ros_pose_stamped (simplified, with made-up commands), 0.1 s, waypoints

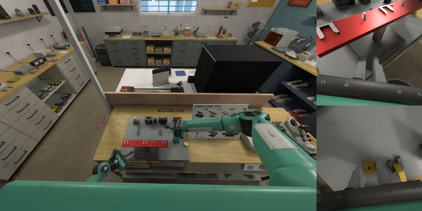R 505 -131 36, -1 0 -100, 97 -26 -1, 28. L 381 192 73, 58 -57 -58, -70 -71 -1, 14. Base. Head 1 47. Camera 134 2 849, 68 1 -73, 2 -100 0
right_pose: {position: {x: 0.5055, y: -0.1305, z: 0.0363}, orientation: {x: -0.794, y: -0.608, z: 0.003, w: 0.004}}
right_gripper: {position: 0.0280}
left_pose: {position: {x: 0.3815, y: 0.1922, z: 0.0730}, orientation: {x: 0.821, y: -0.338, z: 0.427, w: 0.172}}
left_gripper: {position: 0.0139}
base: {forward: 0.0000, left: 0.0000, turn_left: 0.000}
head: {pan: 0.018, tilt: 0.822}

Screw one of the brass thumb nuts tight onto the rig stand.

right_pose: {position: {x: 0.5339, y: -0.0709, z: 0.1004}, orientation: {x: -0.740, y: -0.673, z: 0.003, w: 0.005}}
right_gripper: {position: 0.0000}
left_pose: {position: {x: 0.3821, y: 0.1926, z: 0.0727}, orientation: {x: 0.821, y: -0.338, z: 0.427, w: 0.172}}
base: {forward: -0.0001, left: 0.0001, turn_left: 0.000}
head: {pan: 0.018, tilt: 0.820}
